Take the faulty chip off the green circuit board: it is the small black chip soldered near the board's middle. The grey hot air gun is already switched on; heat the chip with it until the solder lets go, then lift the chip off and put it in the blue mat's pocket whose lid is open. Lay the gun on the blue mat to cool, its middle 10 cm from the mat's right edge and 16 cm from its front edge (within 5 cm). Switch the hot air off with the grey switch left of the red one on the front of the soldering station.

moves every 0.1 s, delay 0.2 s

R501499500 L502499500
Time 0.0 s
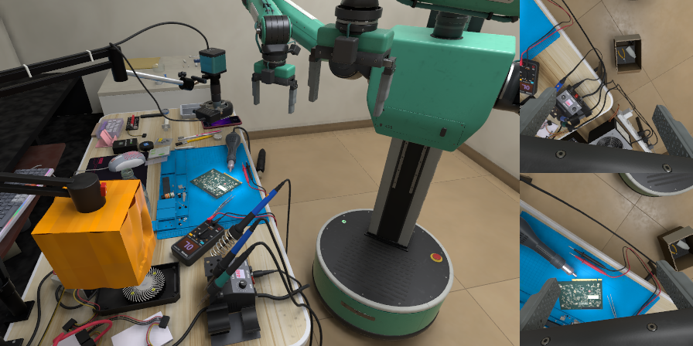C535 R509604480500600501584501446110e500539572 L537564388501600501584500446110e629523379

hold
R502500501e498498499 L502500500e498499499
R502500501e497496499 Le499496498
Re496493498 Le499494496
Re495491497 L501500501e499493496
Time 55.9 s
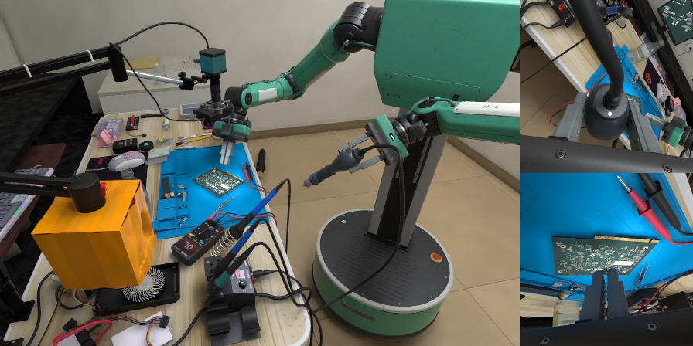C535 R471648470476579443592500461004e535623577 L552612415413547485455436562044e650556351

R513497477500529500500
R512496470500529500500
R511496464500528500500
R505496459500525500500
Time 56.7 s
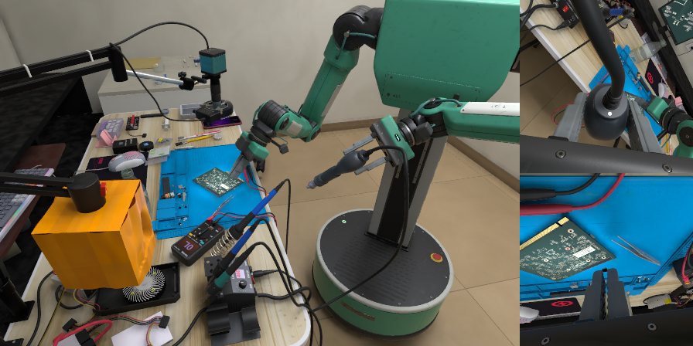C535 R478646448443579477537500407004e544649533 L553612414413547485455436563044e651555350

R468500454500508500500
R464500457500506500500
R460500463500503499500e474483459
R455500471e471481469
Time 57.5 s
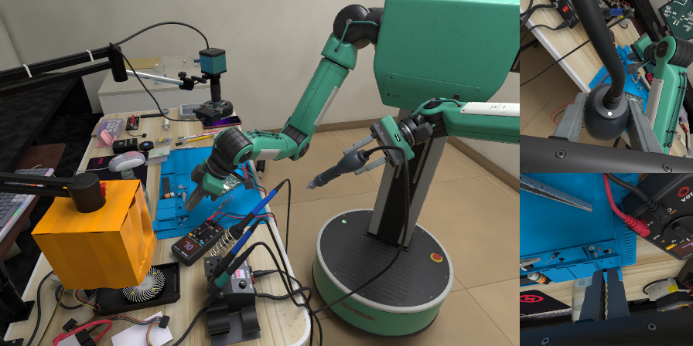C535 R449647415441580489519500402004e527641493 L553612414413547485455436563044e651555350

hold
hold
hold
hold
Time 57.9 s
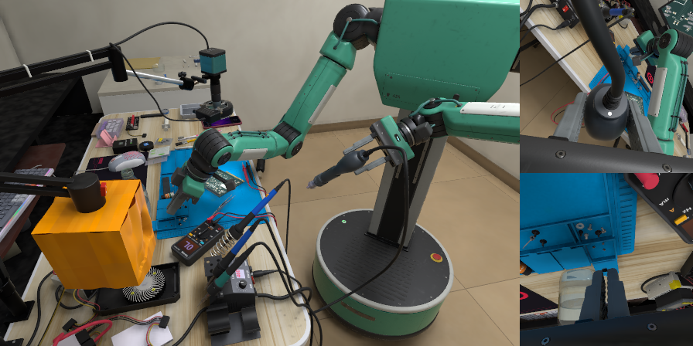C535 R440647413442581488521500402004e522637491 L553612414413547485455436563044e651555351

hold
hold
R500499501
hold
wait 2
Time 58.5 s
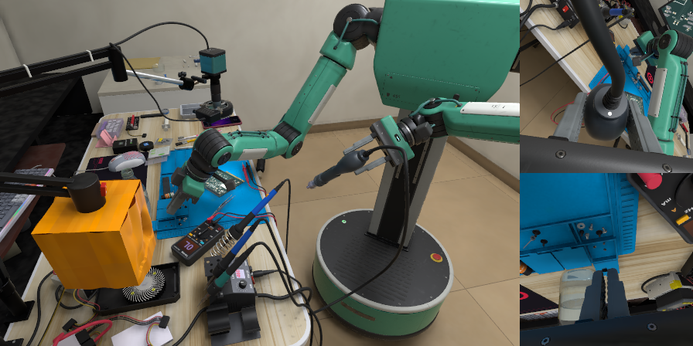C535 R440648413442581487522500402004e522637491 L553612414413547485455436563044e651555351

R497505500500500499500
R493512500
R492516500500500499500
R493516501
R495513501500501499500
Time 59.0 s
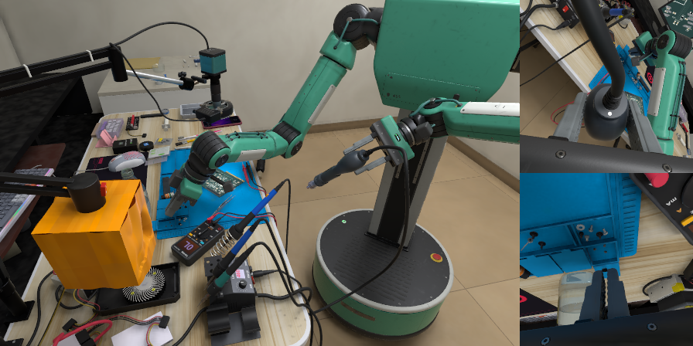C535 R438650413443581488521500402004e521637491 L553612414413547485455436563044e651555350

R498509500
R500507500500500500500
R500507500
hold
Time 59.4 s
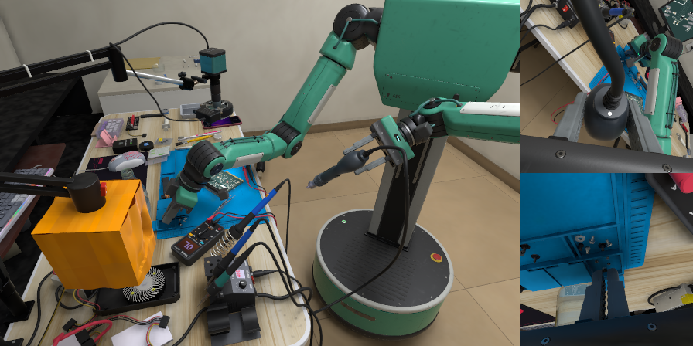C535 R436656413444582488521500402004e521637490 L553612414413547485455437563044e651555350

R501500500500500500510
R502499500500500500508
hold
R501498501
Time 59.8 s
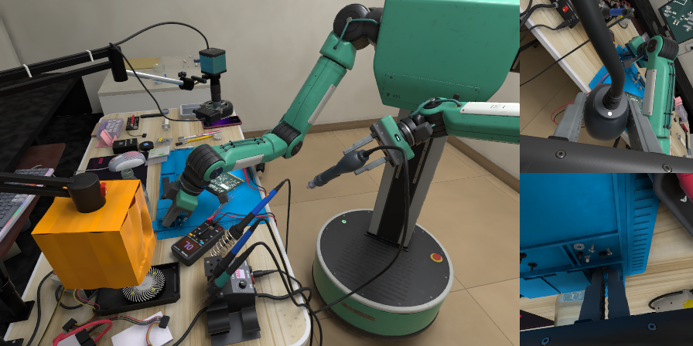C535 R435659413444582488521500402014e522637491 L553612414413547485455436563044e651555350

hold
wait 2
R502489501
R506480501
R517475501500501501500
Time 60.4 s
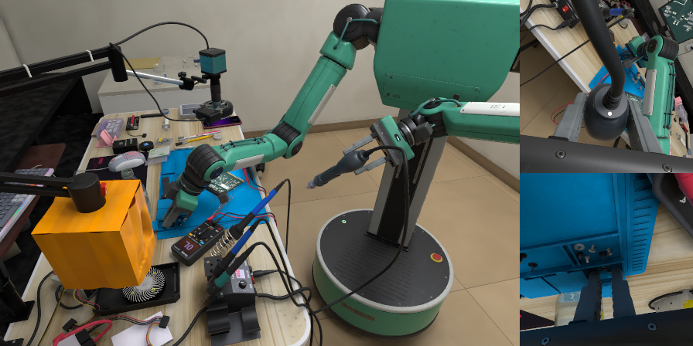C535 R436659413444582488521500402012e522637491 L553612414413547485455436563044e651555350

R529478502500502500540
R540479505500504500540
R545480511500505500540
R546484522500506499540e519513512
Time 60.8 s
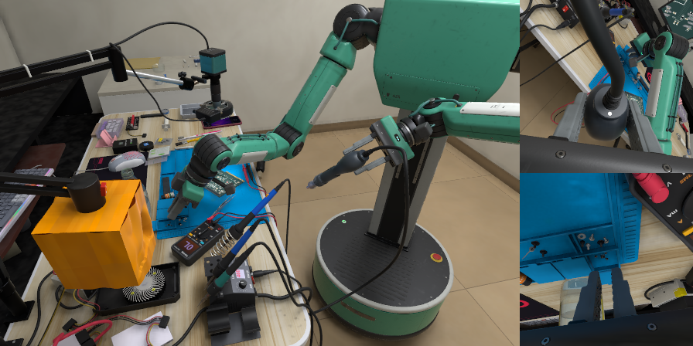C535 R442650413444582489520500402022e523638491 L553612414413547485455436563044e651555350

R543487532500507499500
R541489539500507499500
R539489541501507499500
R538490541501508499500
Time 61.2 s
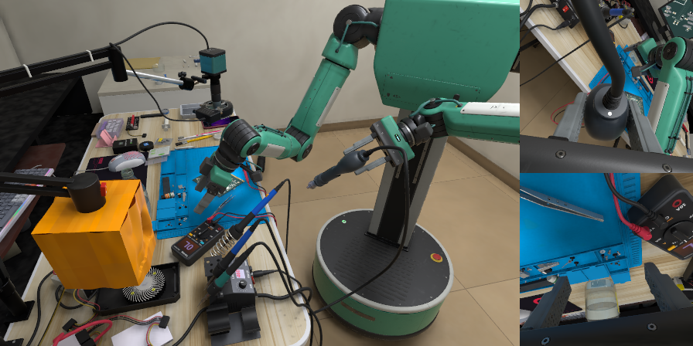C535 R460644422443582493512499401084e532644496 L553612414413547485455436563044e651555350

R535491537500507499500
R527493529500506499500
R518495520501504500500e507503511
R510498511
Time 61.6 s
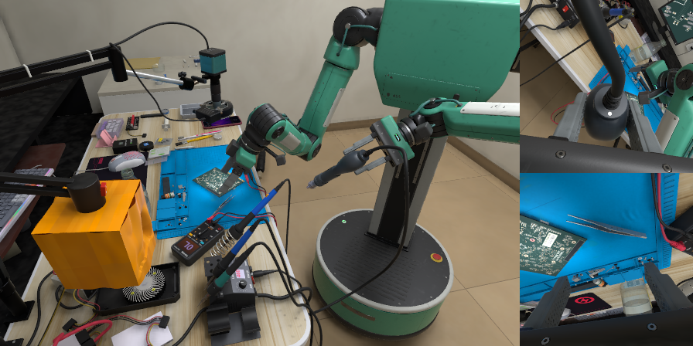C535 R475640438444583498502499400084e541649505 L554612414413547485455436563044e651555350

hold
R501499501
hold
Re496499500
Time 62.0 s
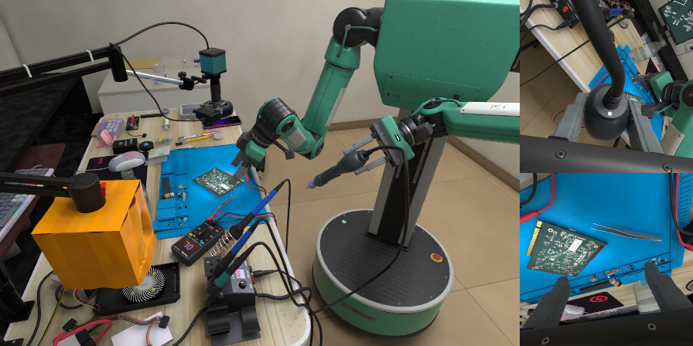C535 R480639443444583501499500400084e543650508 L553612414413547485455436563044e651555350

Re481494511
Re464488522
Re456483527 L501499501
R501500501499500499500e455479526
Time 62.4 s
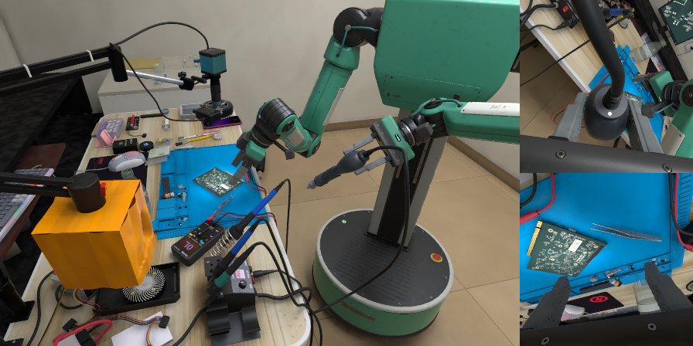C535 R480638443444583501499500400084e541649510 L554612414413547485455436563044e651555350

Re456476523
R502500500500500499500e457473521
Re459471518
R501499501e460469516
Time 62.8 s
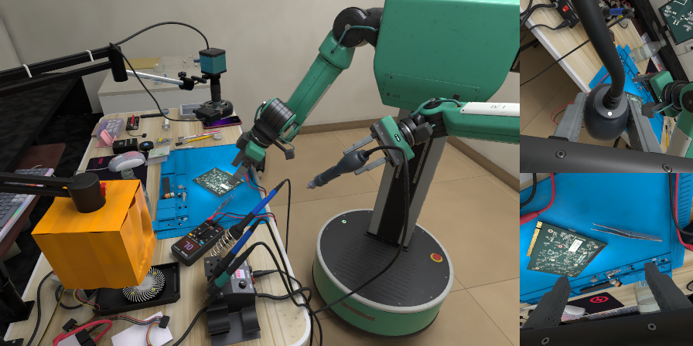C535 R480638443444583501498500400084e522641521 L554612414413547485455436563044e651555350

R501499501e462467514
R501499501e463464511
Re466463509
Re468463506
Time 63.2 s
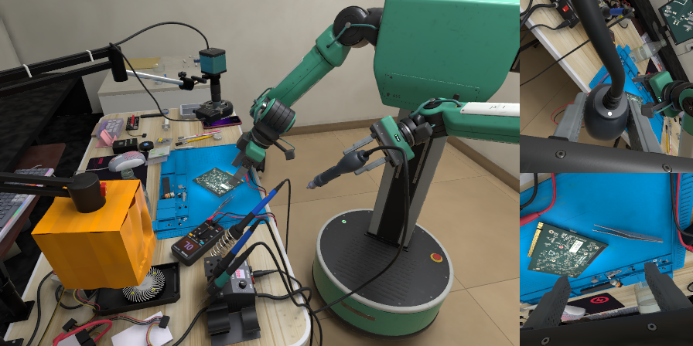C535 R480638443443582501498500400084e506628528 L553612414413547485455436563044e651555350

R502499500e471462504
R502499501500500499500e473462502
Re476463500
R501499501e479465499
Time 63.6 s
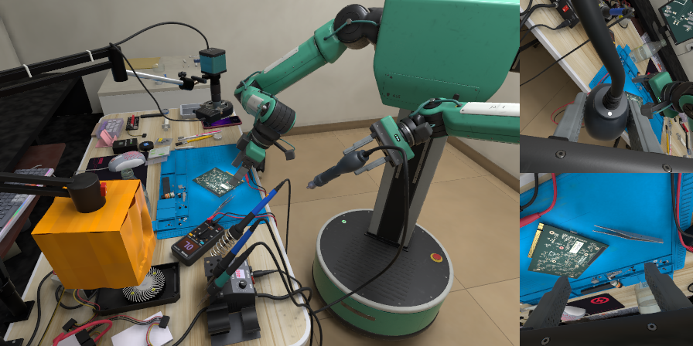C535 R480639443443582501498500400084e493613531 L553612414413547485455437563044e651555350

Re481466497
R501499501500500499500e485471497
Re491483498
hold
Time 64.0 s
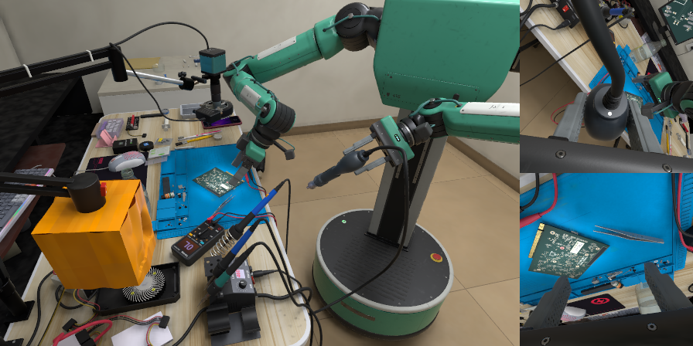C535 R480638443443582501498500400084e483597531 L553612414413547485455437563044e651555350

hold
hold
R506495500499502497500
R512491500498505493500 L500499501
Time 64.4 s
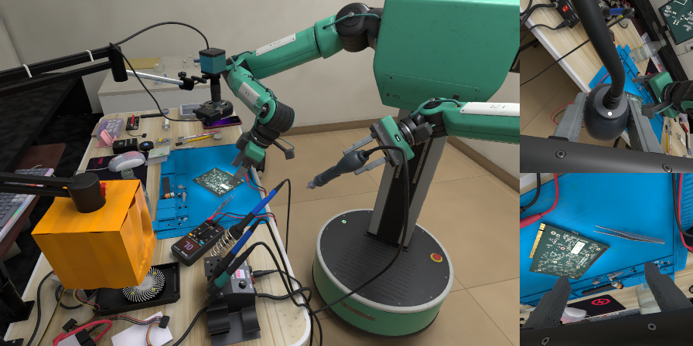C535 R480638443444583501498500400084e481593531 L553612414413547485455437563044e651555350

R518486499496509489500 L495501504502499503500
R522483499496511485500 L488504508505498505500
R525480498495512483500 L479508513509496508500
R526479498495513482500e497494494 L471511515511495510500
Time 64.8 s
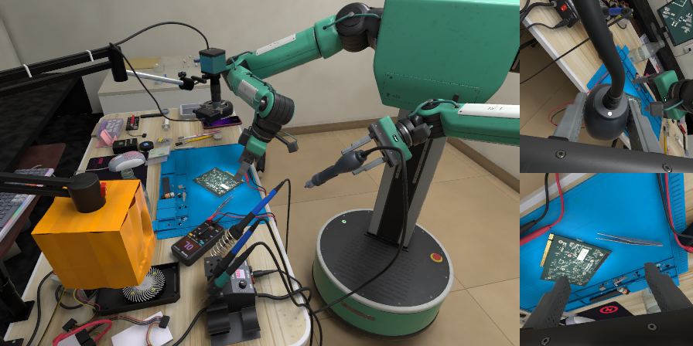C535 R485635443454589502489497401084e481593530 L552613415412546485455434561044e650556351

R527479498495513482500e494485496 L469513518513495512500
R527478498495514482500e492480498 L468513518513494512500
R528478497495514482500e494486500 L469513519513494512500
R527478497495513482500e498495501 L468513519513495512500
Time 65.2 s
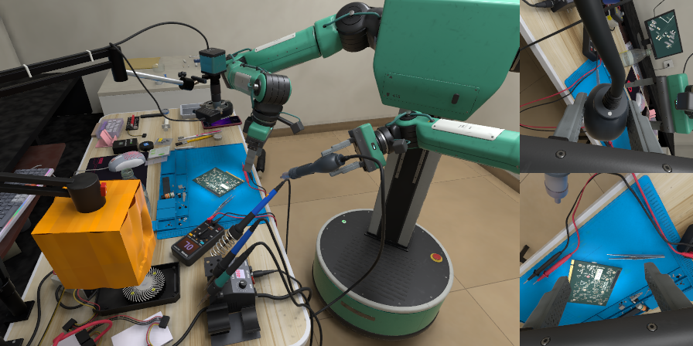C535 R495627442479598501470495405084e480591528 L539618422408535485462419545044e643574355

R526479497494512483500 L468513518513495512500
R524481498495512484500 L469512518513494512500e483542529
R519484498496509488500 L470512518512494512500e483538531
R513489498498506491500 L471511517511495511500e485535531
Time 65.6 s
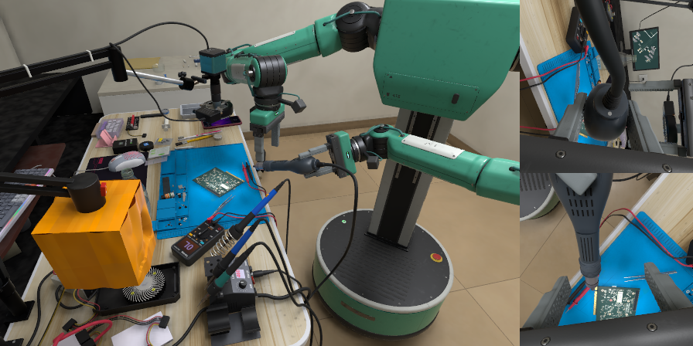C535 R505618440503600495452497412084e479587529 L525624429404523482473407526044e636594365

R508494499 L478509513509497509500e489526526
L486506509507498506500
L494501504503499504500
hold
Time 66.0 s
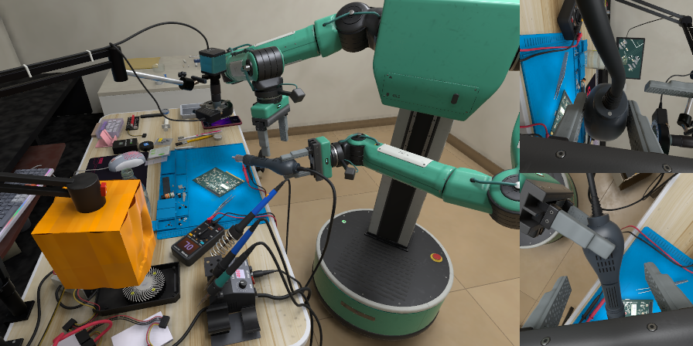C535 R510614440513599492446500416084e479587530 L514628435403512478485402510044e630608377

hold
L501499501500500500500
hold
hold
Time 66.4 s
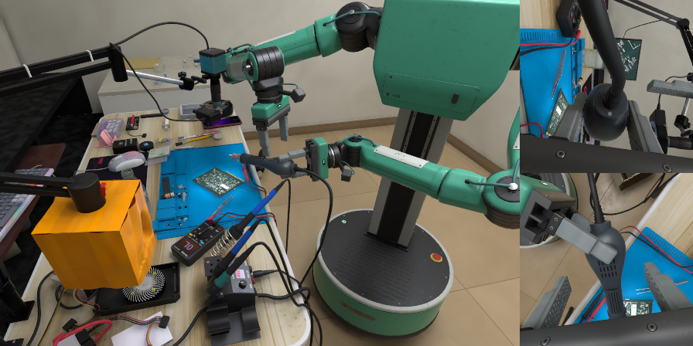C535 R510614440513599492446500416084e479587530 L513629435403511478487401509044e629610380

hold
hold
hold
hold
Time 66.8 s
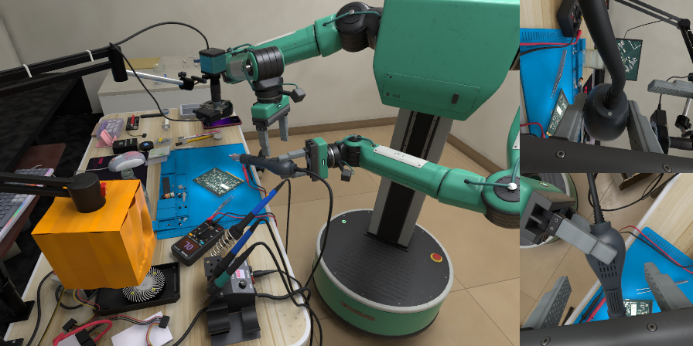C535 R510615440513599492446500416084e479587530 L513629436403511477486401508044e629610380

hold
hold
hold
hold
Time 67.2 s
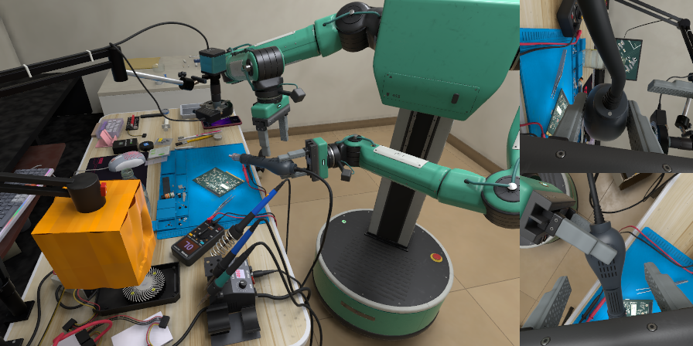C535 R510615440513599492446500416084e479587530 L513629436403511477486401508044e629610380

R503509499
R504520499
R505528498
R505529498
R505526498
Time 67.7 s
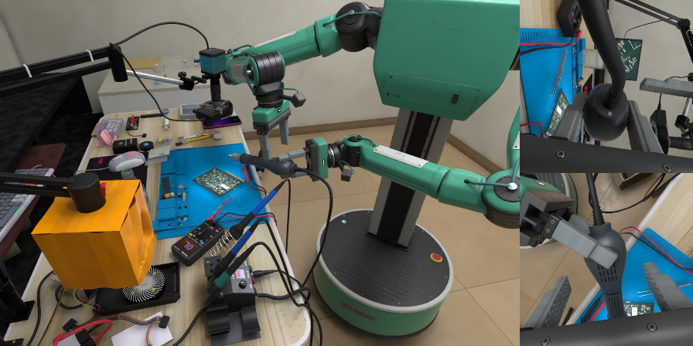C535 R510619439513599492446500416084e479588530 L513629436403511477486401508044e629610380

R504519499
R503510499
R502503500
hold
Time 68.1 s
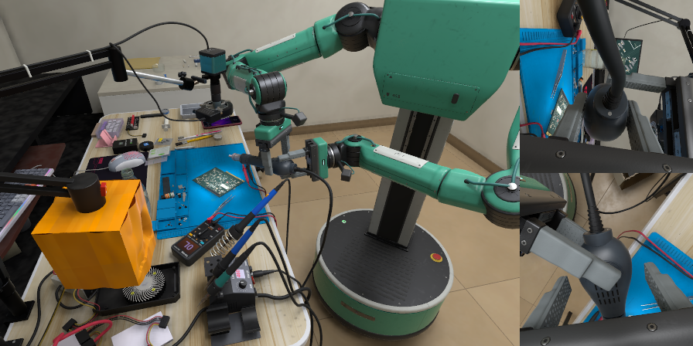C535 R512630438513599492446500416084e481592531 L513629436403511477486401508044e629610380

R501498501499501500460
R501498500499501500460
R501499500500500500460
R502499500500499500460
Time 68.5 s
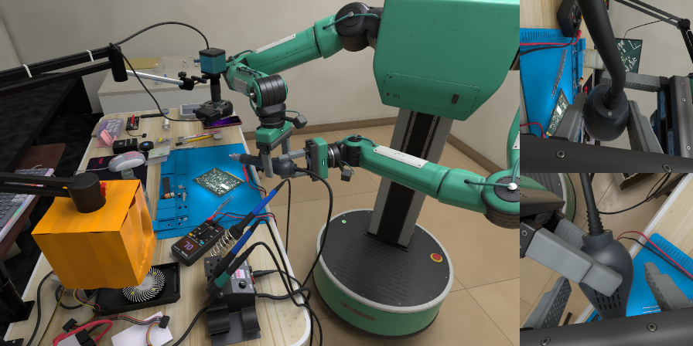C535 R512631438513599492445500416076e481593531 L513629436403511477486401508044e629610380

R502499500500500500490
R502499501500500500490
R502499501500500500490
hold
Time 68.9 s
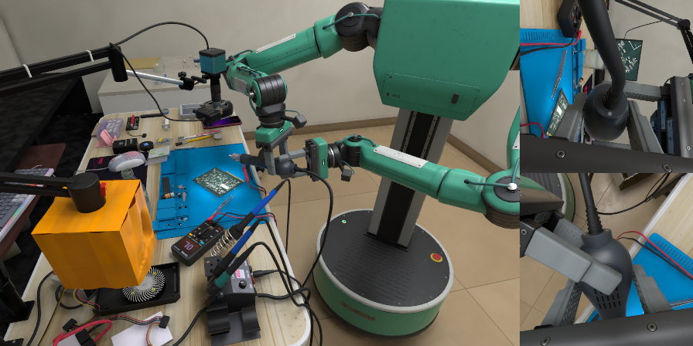C535 R512631438513599491445500416057e481593531 L513629436403511477486401508044e629610380

L501498500
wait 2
L501498500500500500526
hold
R501499500
hold
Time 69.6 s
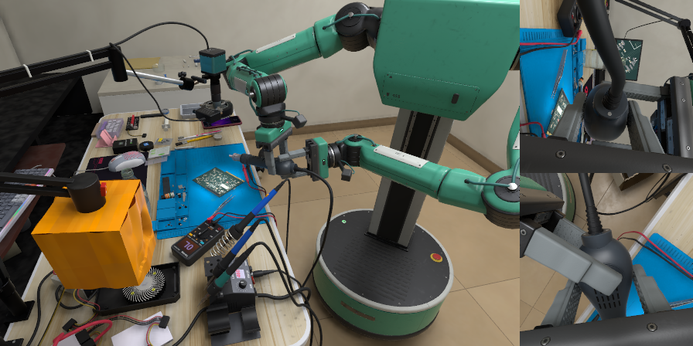C535 R512631439513599491445500416057e481593532 L513629436403512477486401508056e629610380

hold
hold
L507499502
L517498504
L529496506
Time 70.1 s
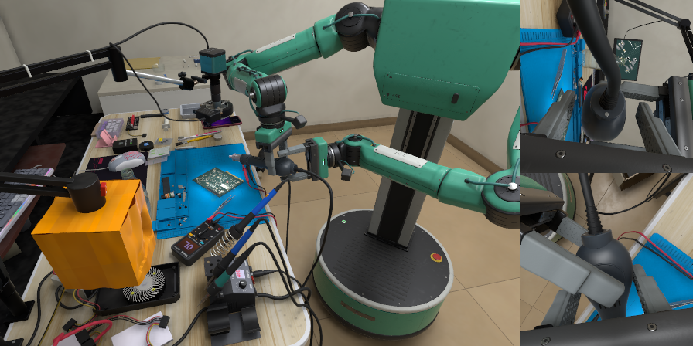C535 R512631438513599492445500416057e481593531 L513629436403512477486401508070e629610380

L539494507e519504491
L544490502501499501500e524502487
L545484492503498501500e529499483
L545480482505497501500e535496479
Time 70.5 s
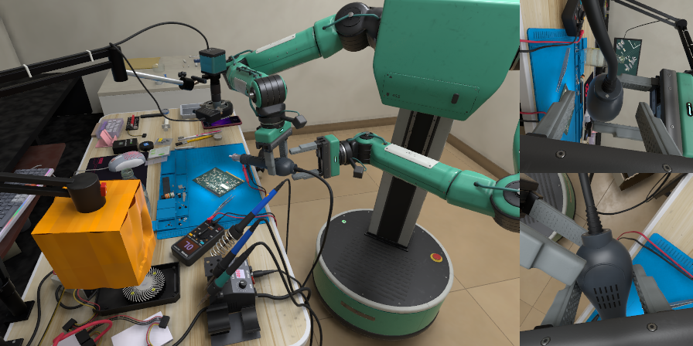C535 R512631438513599491445500416057e481593531 L524628438403512477486401508070e634612377

L545477475506496502500e539493477
R502498504500498501500 L542477471507495502500e541492479
R504499512501493502500 L537479471508495502500e539492483
R506500524501487502500 L527486470511493502460e534496489
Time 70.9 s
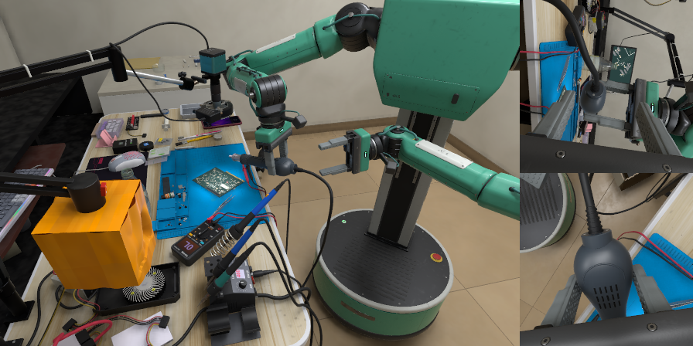C535 R512631438513599491445500416057e481593531 L542620432404512475487401502070e648610369

R508501536501482503500 L515495470514491502460e527501495
R505502544501478503500 L502503470517489503460e518507502
R500503548501475503500 L493509468519488504460e511511506
R495503550500474502500 L489513467521487504470e506513508
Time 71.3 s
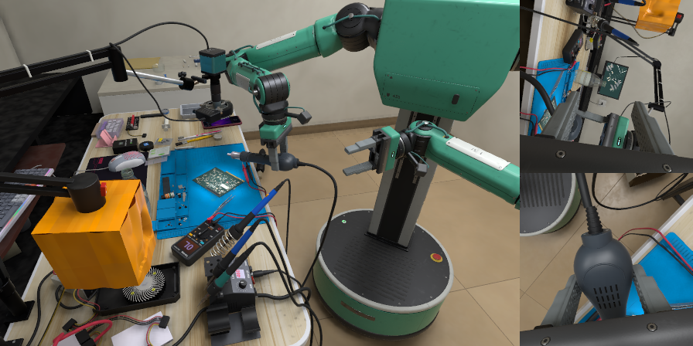C535 R514631447511599495460500408057e481588539 L553615419407515468490402485049e662609364

R493503550500473501500 L488514467521487503500
R492503550500474501500 L488514469521487503500
R491504550500474501500 L488515468521487503500
R487504548500475501500 L489515469520487503500e497510508
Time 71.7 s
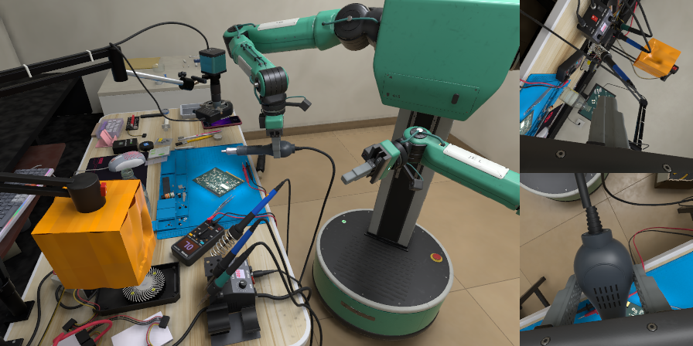C535 R512634467509600499497499400057e483570557 L549620406413522457499410456000e666613367

R482505544500475501500 L489514469520487503500e495508508
R474506539500476501500 L488514469521487503500e494508508
R467507535500476501500 L487515469521487503500e493508509
R461508530500478501500 L485516470518489503500e490507508
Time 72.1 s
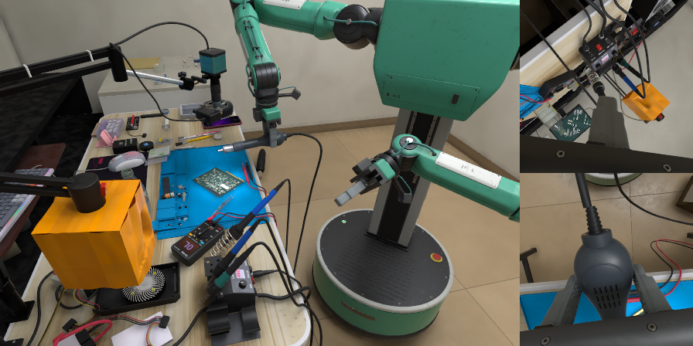C535 R506636487508600502533499406057e489544570 L543627393421532449513427433000e665618371

R454509525500479501500 L480516470515491503500e486504506
R449510521500480501500 L474518471510494502500e482501505
R446511519500479501500 L468519471505497501500e477498504
R448512514500481501500 L470516476e478497504
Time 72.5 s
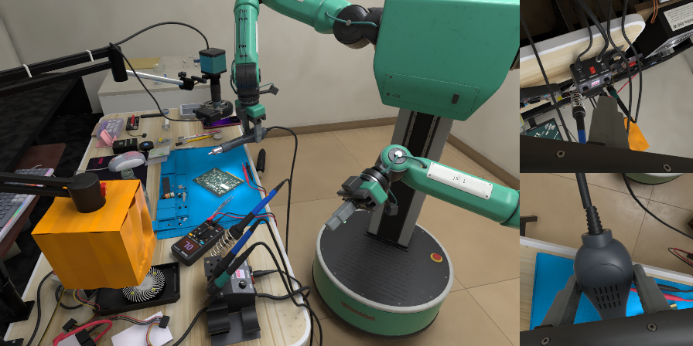C535 R490640500506600504562499421057e494531573 L536634380428543446528448420000e662621374

R452514507500484501500 L478511482500500500500e482497503
R457515498499487502500 L487505490e488497502
R464516490498489502500
R473514488499492502500 L500499500
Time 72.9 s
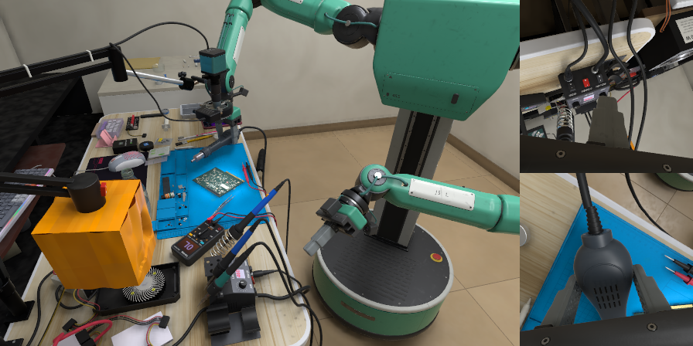C535 R468646505505600505580499441057e492534572 L524641370429546446531452418000e653620376

R484512491499495501500
R493510495
R498508498
R500506500
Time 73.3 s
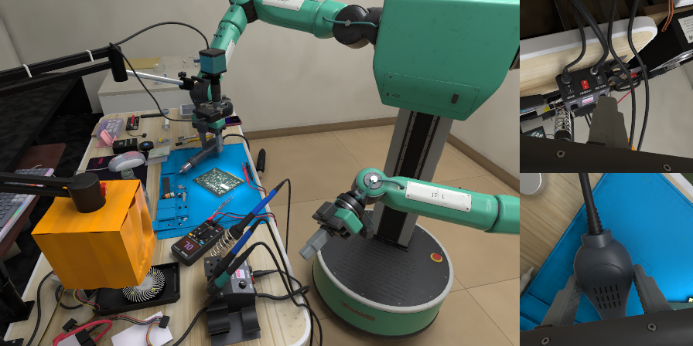C535 R456653502503600504587499451057e488546569 L522642369429545446531452418000e652620376

hold
R501499500500500501530
hold
hold
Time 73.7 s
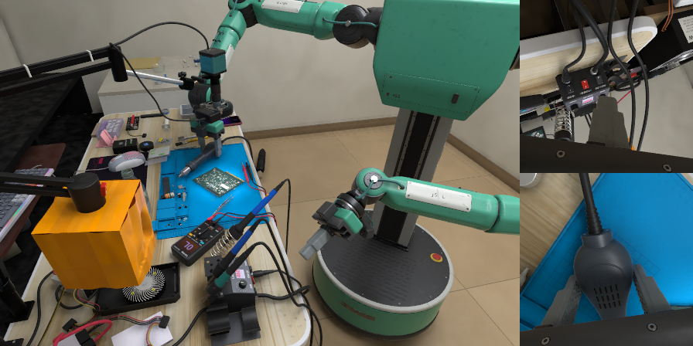C535 R455656502503600504587499451057e488548568 L523642369429545446531451418000e652620376

R501499500
hold
hold
R502494500
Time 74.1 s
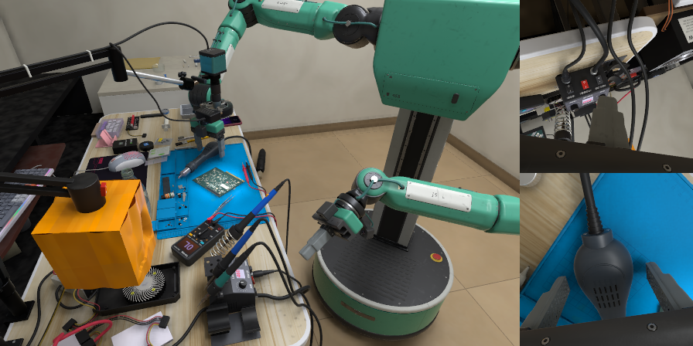C535 R455656501502600504587500451087e488548568 L523642369429545446531451418000e652620376

R502486500
R502475501500500500522
R504465504
R511462510
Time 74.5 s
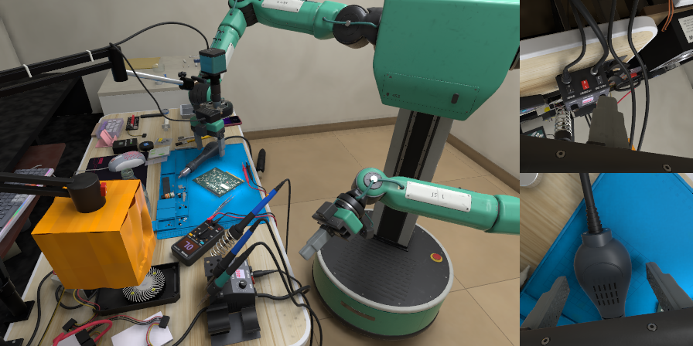C535 R455654501502600504587500451087e488547569 L522642369429545446531451418000e652620376

R520465518
R527470523e521458513
R529475525
R526480522
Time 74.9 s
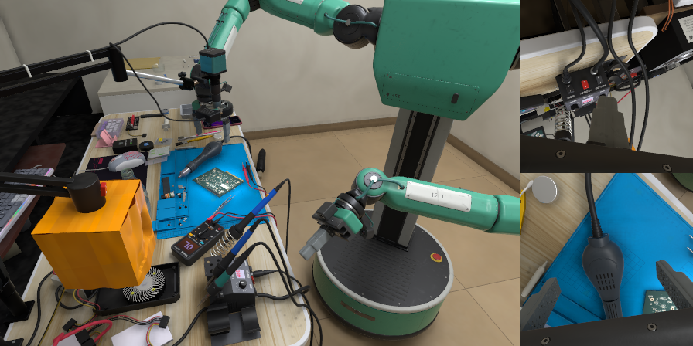C535 R459640505502600504587500451109e493533572 L522642369429545446531451418000e652620376

R519486517
R511492510
R505496504
hold
